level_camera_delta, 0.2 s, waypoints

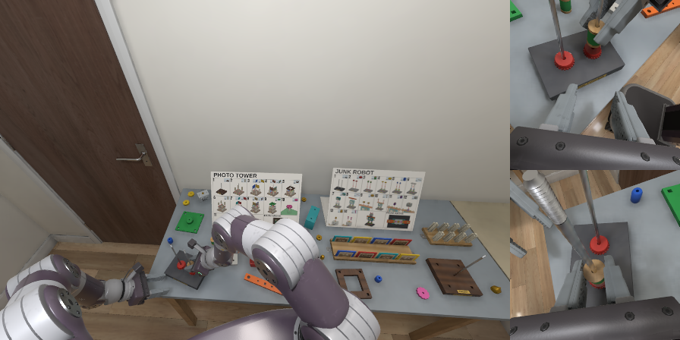R -256 874 374, -68 72 15, 22 0 97, 26. L -346 877 302, 60 71 37, 53 -1 -85, 48. Base. Head -17 43. Camera 1736, 0 69 73, 100 0 0

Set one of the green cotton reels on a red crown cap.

R501516500500500500491 L500500500500500500500 E500500
